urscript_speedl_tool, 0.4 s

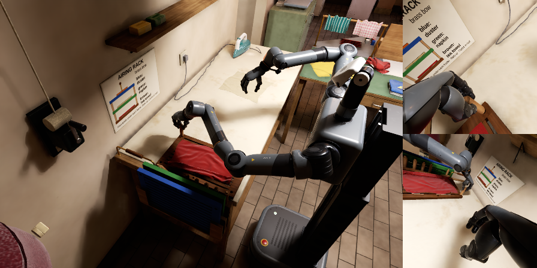R 282 804 1206, 0 100 0, -99 0 -12, 40, tips 17 19 124, 26 75 125, 6 75 125, -15 75 121. L -104 937 1045, -2 100 3, 79 4 -62, 10, tips 17 -35 123, 25 -61 125, 6 -62 124, -14 -43 56. Base. Camera 1885, 0 69 73, 100 0 0

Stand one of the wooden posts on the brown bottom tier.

speedl(in_tool([0.000, 0.000, 0.000, 0.00, 0.00, 0.00]), a=5) # right
rq_move(149) # right
set_thumb([0.000, 0.000, 0.000]) # right
set_index([0.000, 0.000, 0.000]) # right
set_middle([0.000, 0.000, 0.000]) # right
set_ring([0.000, 0.000, 0.000]) # right
speedl(in_tool([0.001, -0.001, 0.009, 0.00, 0.00, 0.00]), a=5) # left
rq_move(255) # left
set_thumb([0.000, 0.000, 0.000]) # left
set_index([0.000, 0.000, 0.000]) # left
set_middle([0.000, 0.000, 0.000]) # left
set_ring([0.000, 0.000, 0.000]) # left
set_base([0.000, 0.000, 0.000])
